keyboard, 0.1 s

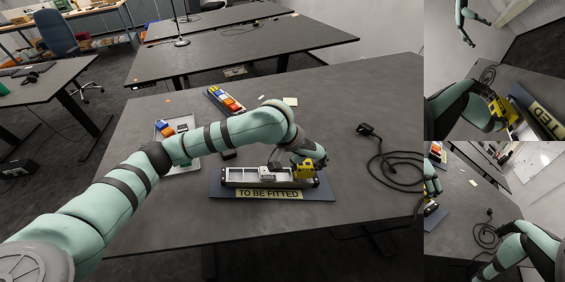R 389 321 133, 0 100 0, 42 0 91, 81, tips 13 -10 103, 18 89 104, 3 90 105. L 196 412 257, 8 99 7, -99 7 8, 36, tips 12 -15 104, 18 -63 105, 4 -63 105. Base. Camera 501, -10 73 68, 99 13 0

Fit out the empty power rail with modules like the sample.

L> f3 l1 x14
